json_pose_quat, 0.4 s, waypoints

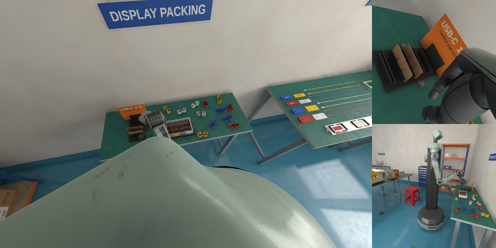R 105 514 900, 9 3 -100, -19 98 1, 4, tips 20 39 149, 21 73 150, 8 53 89, -13 48 79. Base. Head 56 59. Camera 68 56 1597, 29 43 -85, 83 -56 0
{"arm": {"position": [0.105, 0.514, 0.900], "rotation": [0.045, -0.096, 0.994, 0.009], "gripper": 0.004, "thumb": [0.020, 0.039, 0.149], "index": [0.021, 0.073, 0.150], "middle": [0.008, 0.053, 0.089], "ring": [-0.013, 0.048, 0.079]}, "base": [0.000, 0.000, 0.000], "head": [0.972, 1.024]}

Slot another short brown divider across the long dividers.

{"arm": {"position": [0.045, 0.559, 0.900], "rotation": [0.100, 0.102, 0.989, 0.031]}, "head": [0.971, 1.024]}
